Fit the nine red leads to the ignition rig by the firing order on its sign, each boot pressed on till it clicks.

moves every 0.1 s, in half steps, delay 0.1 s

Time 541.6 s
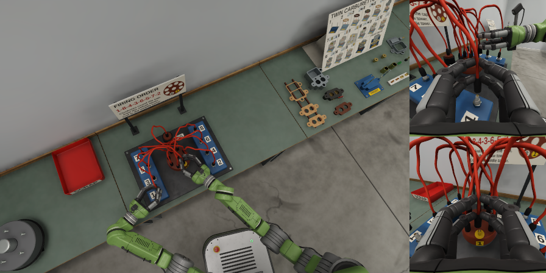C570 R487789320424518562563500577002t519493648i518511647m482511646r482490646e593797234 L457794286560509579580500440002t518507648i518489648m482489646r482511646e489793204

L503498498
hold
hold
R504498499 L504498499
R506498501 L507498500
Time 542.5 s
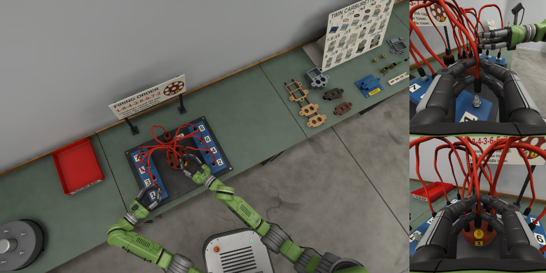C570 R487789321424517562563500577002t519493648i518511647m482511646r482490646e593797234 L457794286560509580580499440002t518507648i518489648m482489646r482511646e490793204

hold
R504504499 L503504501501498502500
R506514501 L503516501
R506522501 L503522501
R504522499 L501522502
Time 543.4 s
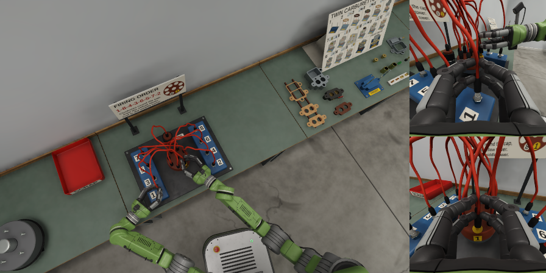C570 R488796321424517562563500577002t519493648i518511647m482511646r482490646e595799233 L457801286559509580580500440002t518507648i518489648m482489646r482511646e490795204

R504516495t500515493i500480491m500484493r500515493 L501514497
R505516497t500517491i500477488m500481490r500518491 L501512497
R503516498t500519490i500474486m500478488r500521489 L501508497
Rt500521488i500471484m500475486r500524487
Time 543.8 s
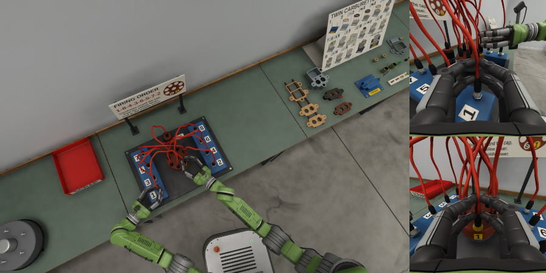C570 R489797320424516563563500577002t519493648i518511647m482511646r482490646e595800233 L457803286559508580580501441002t518507648i518489648m482489646r482512646e490795204

R502510499t500523487i500468482m500472485r500527485
Rt500525485i500465479m500470482r500529482
hold
Rr500529483 L501506497
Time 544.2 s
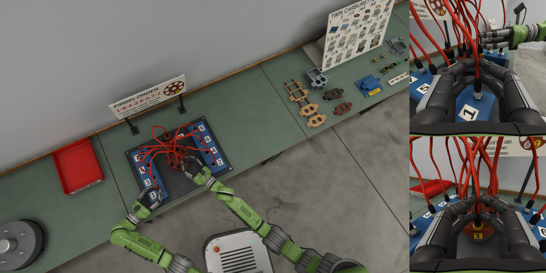C570 R488797320424516563563500577002t519493648i518511647m482511646r482491646e595800233 L457803286559508580580501441002t518507648i518489648m482489646r482512646e490795204

hold
R503518498t500535476i500453464m500458468r500541469 L501510497t500465476i500548463m500542469r500456468
R503530498t500538471i500450457m500454461r500545462 L501518497t500462471i500551456m500546463r500452461
R503540498i500449456m500453461r500545462 L501524497t500461471i500552455m500547462
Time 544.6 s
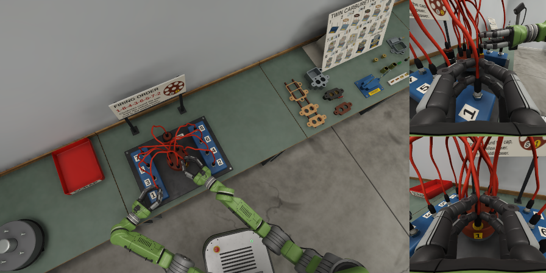C570 R488798320424516563563500577002t519493647i518511647m482510646r482491645e595800233 L457804286559508580580501441001t518507647i518489648m482489645r482511646e490795204

R502548499t500538471 L501526497t500462471r500452460
R502544499 L502526499i500552455
R503546501 L502528499
R503546501494500495500m500453461
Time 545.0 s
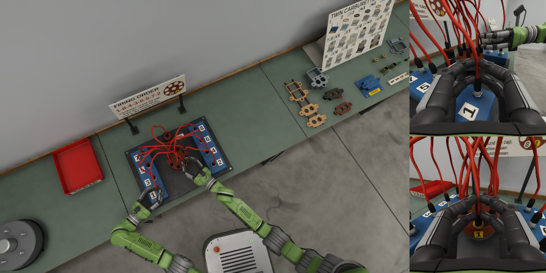C570 R489799320423513563563500577001t519493647i518511647m482510646r482491645e595801233 L457805286559507580581502441001t518506647i518489647m482489645r482511646e489795204

hold
hold
R501528502 L500516500
R501510502 L500506500
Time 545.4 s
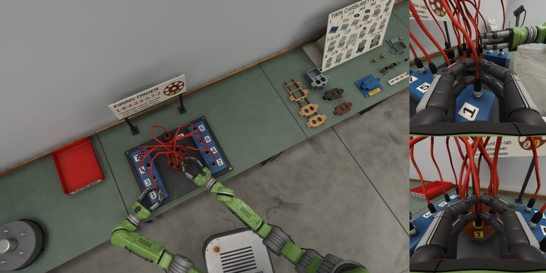C570 R489799320423513563563501577001t519493647i518511647m482510646r482491645e595801233 L457804286559507580581502441001t518506647i518489647m482489645r482511646e489796204

R503500501 L500500500
R503494501 L502496499
R503492498 L502494499
Rt500537473i500451460m500456465r500543466
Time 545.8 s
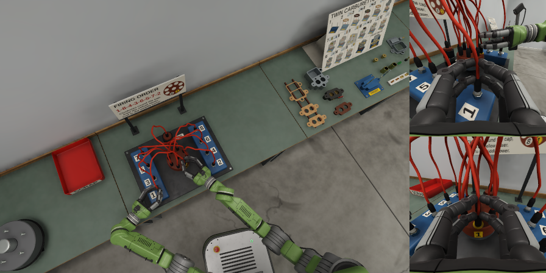C570 R488799320424517562563501577001t519493647i518511647m482510646r482491645e595800233 L457804286559509580580500440001t518506647i518489647m482490645r482511646e490796203

Rt500532479i500457469m500462473r500537474
Rt500534476i500454465m500458469r500540470
Rt500537472i500450458m500455463r500543464
Rt500539471i500449456m500453461r500545462
Rt500538471i500450457m500454462 Li500552456m500545463r500452461
R503494498t500528481i500459471m500463474r500535475 L502496496t500472481i500542470m500536475r500462474
R503496498t500506494i500484491m500487493r500511494 Lt500494494i500516490m500513493r500485492
